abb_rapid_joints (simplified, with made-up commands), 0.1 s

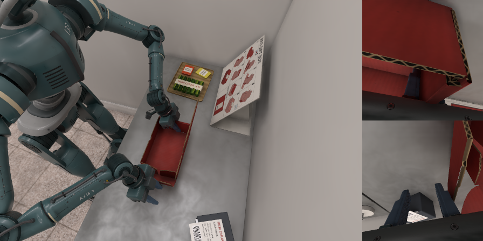R joints 44 52 -65 113 36 -71 57, 484 -222 855, 50 2 -87, -5 100 -1, 44. L joints 52 34 -89 102 25 -71 83, 470 119 772, 49 2 -87, -5 100 -1, 10. Torso joints 419. Base. Camera 595 -441 1658, -12 56 -82, 96 27 5
T_ROB_R: MoveAbsJ [44.2,52.2,-65.2,113.2,35.9,-71.2,56.8], v10, fine, tool0;
T_ROB_R: g_MoveTo 43.8;
T_ROB_L: MoveAbsJ [52.5,33.9,-89.5,101.7,25.0,-70.8,82.9], v10, fine, tool0;
T_ROB_L: g_MoveTo 10.2;
Set_torso [418.9];
Set_base [0.0,0.0,0.0];

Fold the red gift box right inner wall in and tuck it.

T_ROB_R: MoveAbsJ [47.5,47.7,-65.1,115.3,36.4,-78.2,59.1], v300, fine, tool0;
T_ROB_R: g_MoveTo 61.8;
T_ROB_L: MoveAbsJ [51.4,33.2,-90.4,100.1,22.3,-69.6,84.0], v80, fine, tool0;
T_ROB_L: g_MoveTo 8.9;
Set_base [0.0,0.1,0.0];
